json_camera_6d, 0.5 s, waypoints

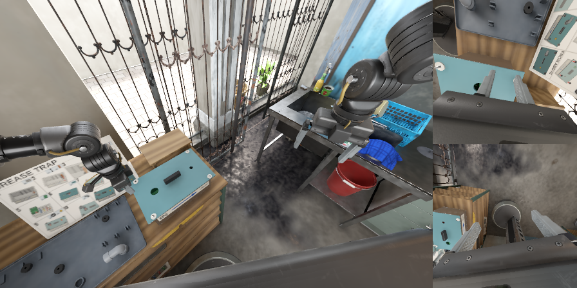R 300 19 437, 0 67 74, 89 34 -30, 110. L -366 180 628, 0 66 75, -63 -58 51, 41. Base. Camera 769, 0 -67 -74
{"right": {"position": [0.300, 0.019, 0.437], "rotation": [0.454, -0.661, 0.598, 0.891, 0.338, -0.304], "gripper": 0.110}, "left": {"position": [-0.366, 0.180, 0.628], "rotation": [-0.773, 0.477, -0.419, -0.634, -0.580, 0.511], "gripper": 0.041}, "base": [0.000, 0.000, 0.000]}

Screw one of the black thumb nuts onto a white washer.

{"right": {"position": [0.300, 0.019, 0.437], "rotation": [0.454, -0.661, 0.597, 0.891, 0.337, -0.304], "gripper": 0.110}, "left": {"position": [-0.500, 0.316, 0.564], "rotation": [-0.773, 0.475, -0.421, -0.635, -0.577, 0.514], "gripper": 0.041}, "base": [0.000, 0.000, 0.000]}
